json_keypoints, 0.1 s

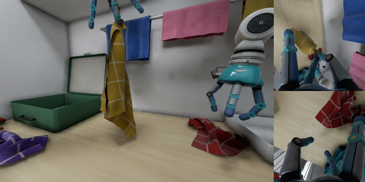R 452 -232 961, 1 17 -98, -65 -75 -14, 44, tips 0 -29 123, 96 0 109, 0 29 123, -95 0 110. L 503 91 1241, 54 -19 -82, 81 39 44, 0, tips 0 3 124, 85 0 118, 0 -7 127, -83 0 119. Base. Head 4 8. Camera 170 6 1057, 99 7 -14, 7 -100 0
{"right": {"points": [451.3, -252.6, 1079.1, 472.9, -207.7, 965.3, 431.3, -255.9, 956.5], "thumb": [0.0, -28.7, 123.5], "index": [96.2, 0.0, 108.6], "middle": [0.0, 29.0, 123.2], "ring": [-94.6, 0.0, 110.1]}, "left": {"points": [438.6, 114.3, 1339.3, 511.4, 95.0, 1245.4, 495.3, 87.1, 1236.6], "thumb": [0.0, 3.4, 124.2], "index": [84.6, 0.0, 117.8], "middle": [0.0, -6.8, 127.2], "ring": [-83.0, 0.0, 118.8]}, "base": [0.0, 0.0, 0.000], "head": [0.069, 0.140]}

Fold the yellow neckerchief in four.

{"right": {"points": [451.3, -252.6, 1079.1, 473.0, -207.7, 965.3, 431.3, -255.9, 956.5], "index": [96.7, 0.0, 108.4], "middle": [0.0, 29.1, 123.1], "ring": [-96.7, 0.0, 108.0]}, "left": {"points": [438.5, 114.3, 1339.4, 511.4, 95.1, 1245.4, 495.2, 87.2, 1236.7], "thumb": [0.0, -27.1, 99.3], "index": [84.6, 0.0, 117.9], "middle": [0.0, 38.6, 84.0], "ring": [-84.5, 0.0, 117.2]}}
